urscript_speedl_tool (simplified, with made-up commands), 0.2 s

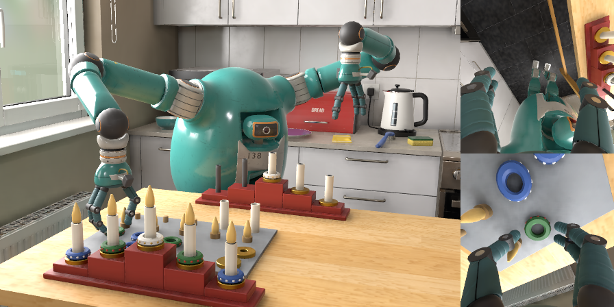R -269 428 1275, -1 100 0, -76 -1 -65, 55, tips 0 -37 145, 12 35 147, -12 35 147. L 361 216 1705, 1 100 -1, -66 0 -75, 126, tips 0 75 145, 12 -74 147, -12 -74 147. Base. Camera 467, 0 20 98, 100 -1 0

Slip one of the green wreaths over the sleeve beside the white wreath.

right: speedl(in_tool([0.003, -0.002, 0.051, 0.00, 0.00, 0.00]), a=5)
right: rq_move(143)
right: set_thumb([0.000, 0.000, 0.000])
right: set_index([0.000, 0.000, 0.000])
right: set_middle([0.000, 0.000, 0.000])
left: speedl(in_tool([0.000, 0.000, 0.000, 0.00, 0.00, 0.00]), a=5)
left: rq_move(0)
left: set_thumb([0.000, 0.000, 0.000])
left: set_index([0.000, 0.000, 0.000])
left: set_middle([0.000, 0.000, 0.000])
set_base([0.000, 0.000, 0.00])
